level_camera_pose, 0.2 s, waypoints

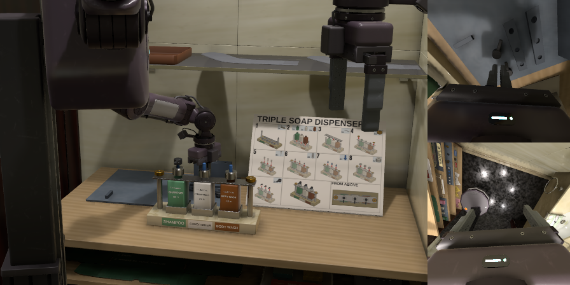R 188 182 791, 0 100 0, 16 0 -99, 110. L -23 657 1833, 3 100 2, 65 -3 76, 6. Base. Camera 721, 0 28 96, 100 -1 0
R547546448500600500516500401110 L494664708503600502565497576006 B500500500

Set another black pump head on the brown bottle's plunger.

L491667710500600501563499577039
